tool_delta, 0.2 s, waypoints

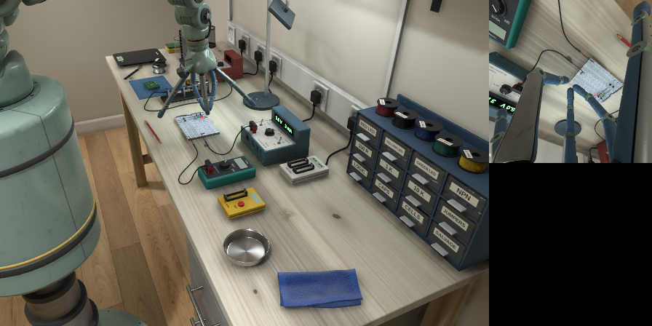R -113 551 1107, 7 99 8, -12 -7 99, 12, tips 0 -15 191, 138 -45 166, 6 9 191, -6 9 191, -138 -45 166. Camera 665, 0 56 83, 100 0 0

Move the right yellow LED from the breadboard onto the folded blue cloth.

R512552506498500485497t500504499i499500500m499498499r501498499l501500501
